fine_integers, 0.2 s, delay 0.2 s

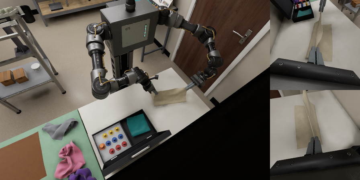R 479 0 951, 43 50 -75, 90 -29 33, 2. L 557 242 943, -5 -82 -58, -90 28 -33, 2. Base. Camera 865 -448 1835, -46 30 -84, 49 87 5
47873,-45,95125,-21926,-18018,-10496,187,55661,24224,94339,12573,-20456,10225,192,0,0,0

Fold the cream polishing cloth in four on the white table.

44586,994,91772,-21962,-18337,-10934,15,52323,25262,91116,12763,-21086,10468,0,0,0,6
